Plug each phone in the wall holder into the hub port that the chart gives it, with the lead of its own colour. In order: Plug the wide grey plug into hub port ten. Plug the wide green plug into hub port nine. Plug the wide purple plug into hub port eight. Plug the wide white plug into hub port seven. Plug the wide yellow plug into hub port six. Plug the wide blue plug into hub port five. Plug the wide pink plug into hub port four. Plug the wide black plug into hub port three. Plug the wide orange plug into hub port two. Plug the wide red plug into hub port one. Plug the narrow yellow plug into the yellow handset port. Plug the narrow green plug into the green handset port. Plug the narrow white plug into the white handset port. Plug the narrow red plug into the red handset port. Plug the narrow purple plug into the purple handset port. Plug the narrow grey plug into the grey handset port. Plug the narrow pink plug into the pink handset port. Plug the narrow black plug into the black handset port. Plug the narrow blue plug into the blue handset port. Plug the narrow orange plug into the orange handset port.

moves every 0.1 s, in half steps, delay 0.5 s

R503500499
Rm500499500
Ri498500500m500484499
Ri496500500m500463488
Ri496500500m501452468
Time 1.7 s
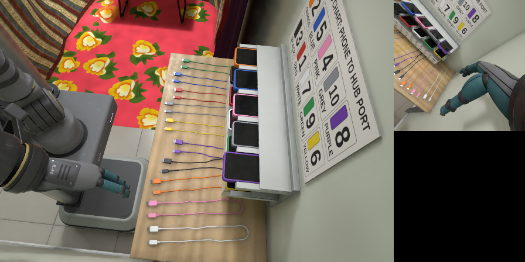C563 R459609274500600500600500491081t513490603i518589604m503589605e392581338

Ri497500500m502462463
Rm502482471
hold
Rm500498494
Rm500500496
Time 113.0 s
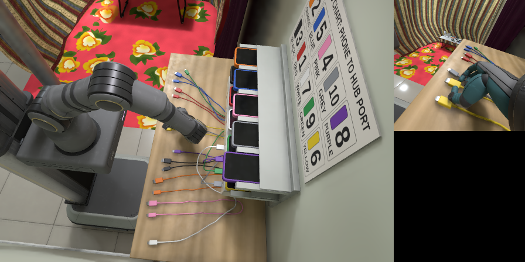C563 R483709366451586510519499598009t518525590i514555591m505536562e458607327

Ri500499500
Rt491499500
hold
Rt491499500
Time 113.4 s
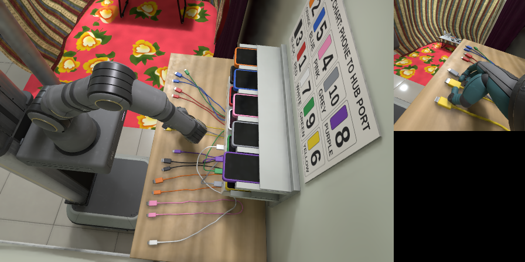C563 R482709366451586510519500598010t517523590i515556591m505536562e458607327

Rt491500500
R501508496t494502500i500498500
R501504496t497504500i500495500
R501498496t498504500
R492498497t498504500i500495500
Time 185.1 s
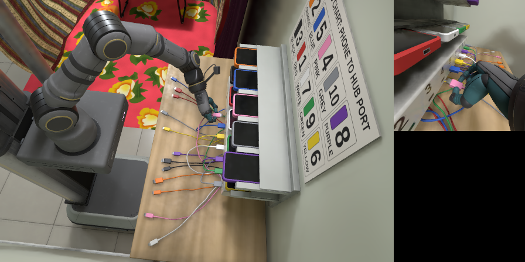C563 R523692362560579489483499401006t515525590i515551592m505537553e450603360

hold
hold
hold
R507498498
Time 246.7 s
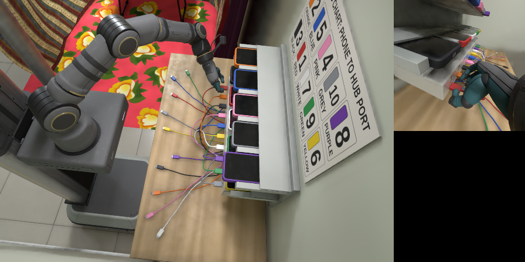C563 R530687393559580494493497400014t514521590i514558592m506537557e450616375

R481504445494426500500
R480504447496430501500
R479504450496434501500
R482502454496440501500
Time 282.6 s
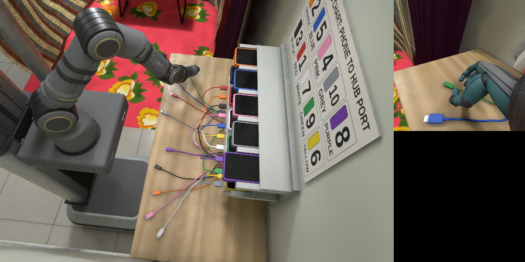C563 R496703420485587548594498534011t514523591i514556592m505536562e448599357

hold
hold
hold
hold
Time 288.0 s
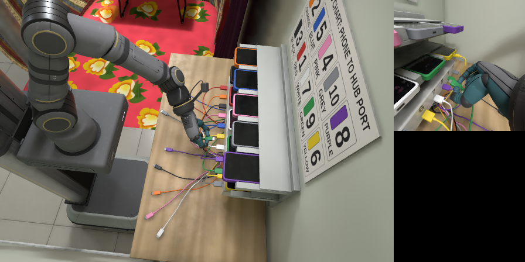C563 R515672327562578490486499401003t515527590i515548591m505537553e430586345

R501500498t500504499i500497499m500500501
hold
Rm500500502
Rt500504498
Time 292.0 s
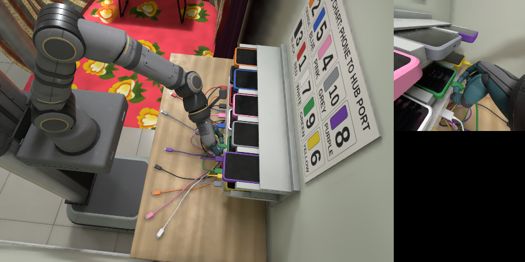C563 R524671322558581492489498401003t515527590i515548592m505537553e436588344

hold
hold
hold
hold
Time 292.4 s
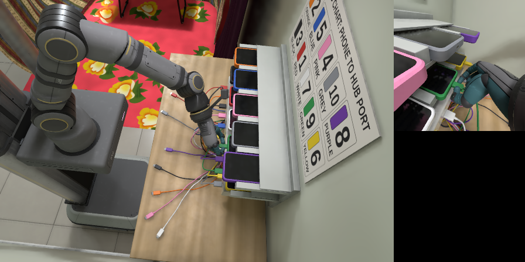C563 R525671322558581492489498401003t514527590i515548592m505537553e437588344

hold
hold
hold
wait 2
Rt505517491m500500499
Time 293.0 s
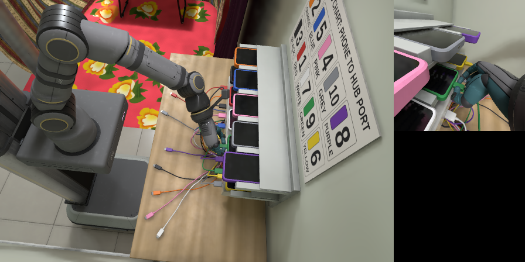C563 R526671322559581492489498401003t514528590i515548592m505537553e437589344

hold
hold
hold
hold
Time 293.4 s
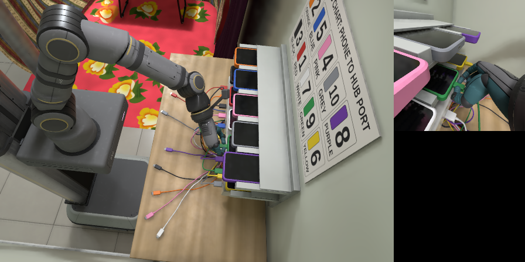C563 R526671322559581492489498401002t514528590i515548592m505537553e437589344

hold
hold
R503498499t503510496i502490495
R501498498t500502499i500498499
R498498499t500499500i500501500
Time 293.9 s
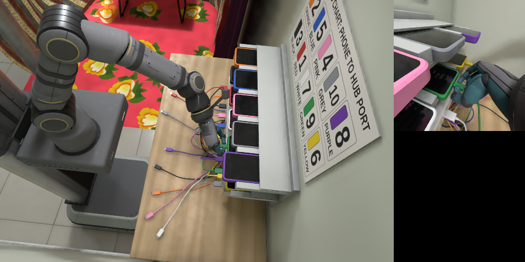C563 R526671322559581492489498401002t515529589i515548591m505537552e437589344

R501496498t500498500i500501500
R498492499t500498500i500502500
R496488499t500497500i500502499
R492482499t500495500i499506499m500499503
R484478499t500497501m500499506
R459470496499498502500i499504500m500498506
R434466490496496505500m500500505
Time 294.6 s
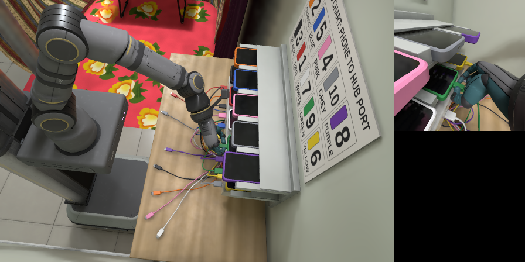C563 R526670322559581492489498401004t514527590i515550592m505537552e437588344

R419478466487484521500m500501504
R417498440479472537500m500501504
R425522417472462550500
R433536407468458555500
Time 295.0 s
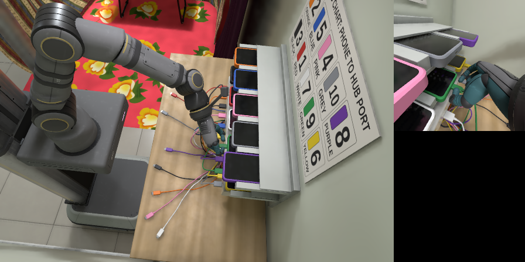C563 R525668322559581492489498401010t514522590i515554591m505536555e434587343

R439544401468456557500
R442546398468456557500
R442546398470456557500
R442546398470456557500
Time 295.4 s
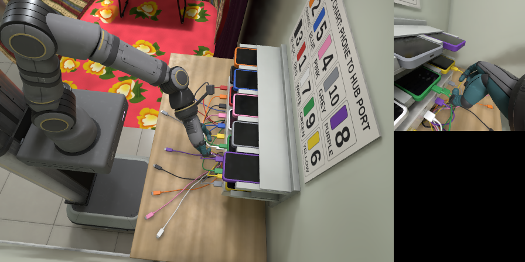C563 R513664318552585491497492400011t514522591i514556591m505537561e423583340

R440546397472456558500
R441548395472454558500
R440552397472454558500
R440560399473456559500
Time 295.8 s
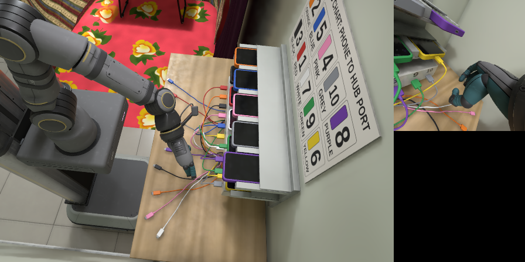C563 R501671302525596485526479406011t514522591i514556591m505537562e419582337

R444574411477464549500
R453586427483474537500
R468586451490484522500
R484576473
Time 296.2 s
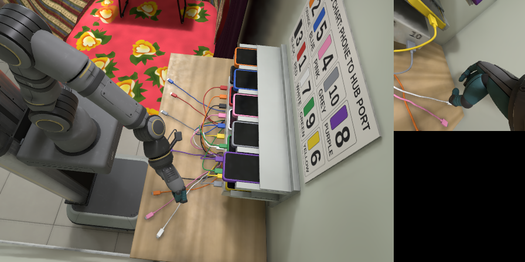C563 R490679285498596473556478420011t514522591i514556591m505537562e422583334

R495550490
hold
hold
hold
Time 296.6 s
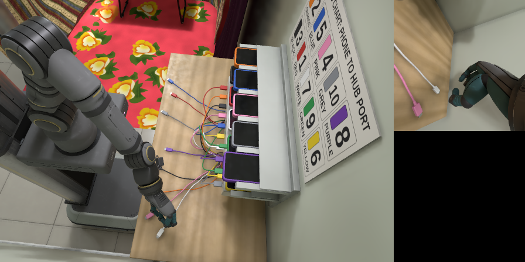C563 R479690269478588458577489438011t514522591i514556591m505537562e432586331

hold
R506514496
R509528492
R509542492
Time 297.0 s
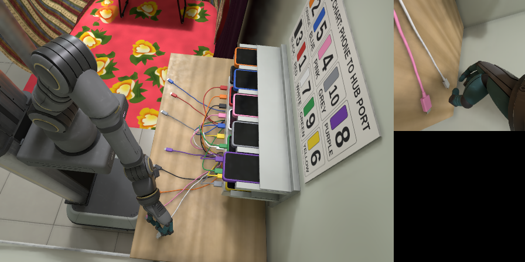C563 R477700266475586456580492440011t514522591i514556591m505537562e440591327

R506542494
R503536497
R503528499
R500516500
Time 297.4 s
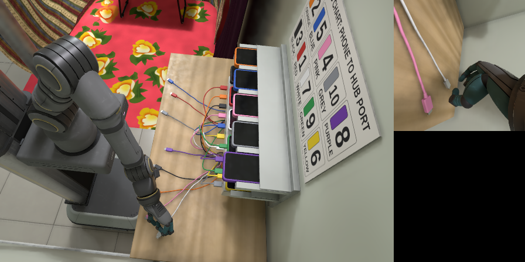C563 R477701266476586456580492440011t514522591i514556591m505537562e441591327

R500508500
hold
hold
hold
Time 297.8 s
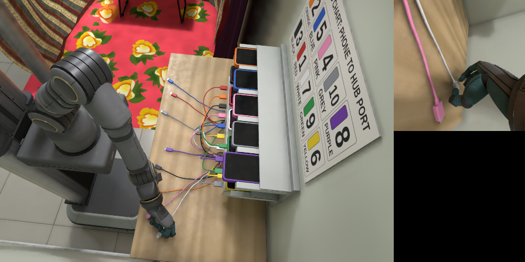C563 R478708265475586456580492440011t514522591i514556591m505537562e447596324

R500504500t502504501i501496501
hold
R501502498i501495500
R501498498i500495500
R501494498i500495500
R501488498t501502500i500495500
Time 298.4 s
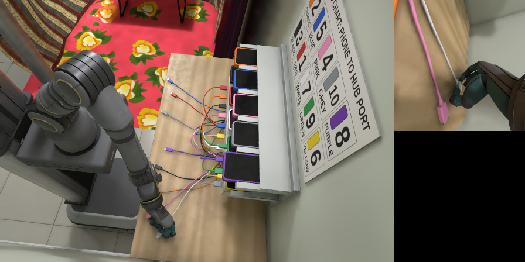C563 R478709265476586456580492440010t513523590i514556591m505537562e448597324

R500482500t500499500i500498499
R500476500t500502498i501497497m500500498
R500472500t500502498m500500497
R500474500t500504498i500496498
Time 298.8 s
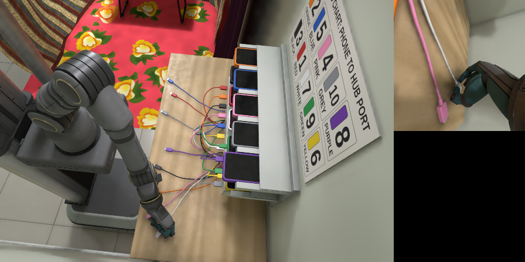C563 R478709265476586456580492440005t514526590i515551592m505537562e448597324

R502482501m500500497
Rm500500497
R501496498
Rm500500497
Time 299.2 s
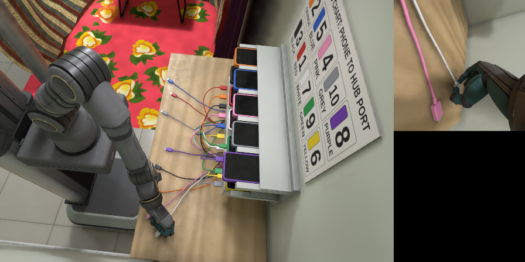C563 R478706265476586455580492441004t514526590i515549591m506537562e446595325

hold
hold
R501484509500502500500
R502470518500504500500
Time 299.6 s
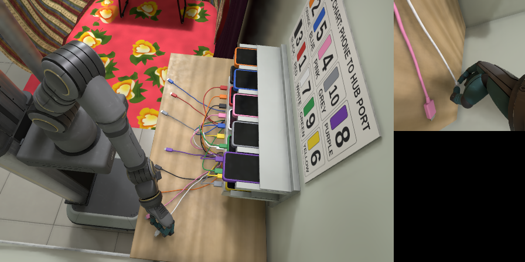C563 R478703265476586456580492440004t514526590i515548591m506537558e444593326

R504454531500508500500
R504450544502512501500
R503448558502516501500
R501452572502520501500i501496499m500501499
R500460587502524501500t501505499i501495498
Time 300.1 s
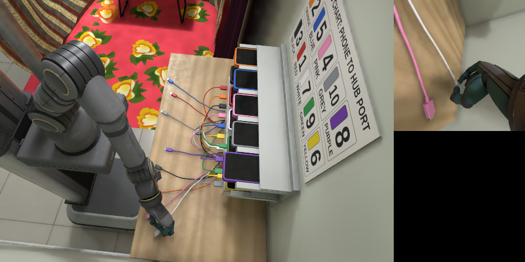C563 R478702265475586456580492440003t514527590i515548591m506537555e443593326

R496468598504528501500t501506498m500501498
R494478608503528503500i501494497
R493486612503530503500t500507497
R495492613501530503500t501508497i502493496m500500499
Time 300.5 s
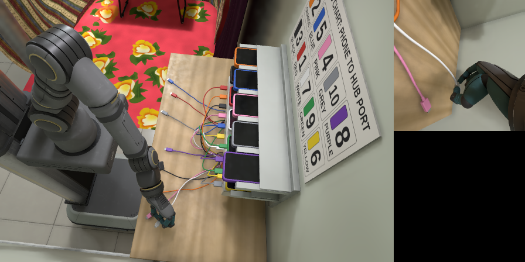C563 R479695272473586457576492436003t514527590i515548591m506537555e437588332

R493498612501530503500
R493500612502528501500i501492496
R493502612500530500500
R493502612500530500500
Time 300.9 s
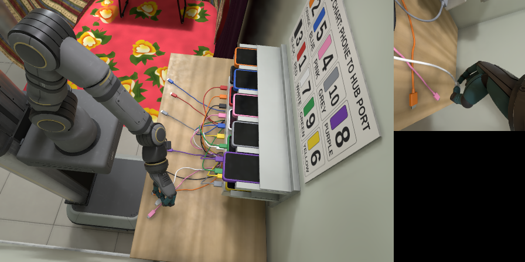C563 R479688287468587463566492425004t514527590i515548592m506538554e430585337

R495506613499530502500
R495510613499528502500
R493516612497528501500
R494524608497528501500e540534550
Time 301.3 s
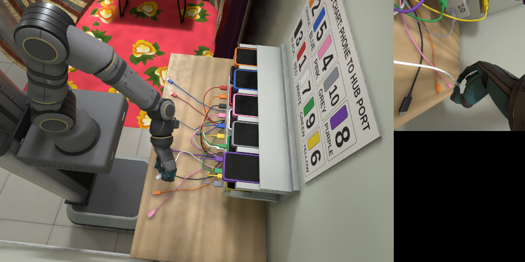C563 R478688306462587469553494416003t514527590i517548592m506538553e431586341

R496534604498528499500
R498548599498524499500
R497562588498522499500
R498570567499514502500
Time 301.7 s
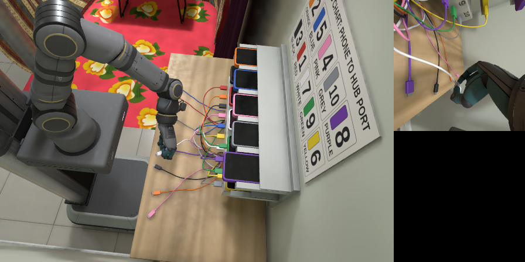C563 R477688325457587476539493408003t514527590i515548592m506538553e435588346

R500572549
R499562527
R500548513
R501528504
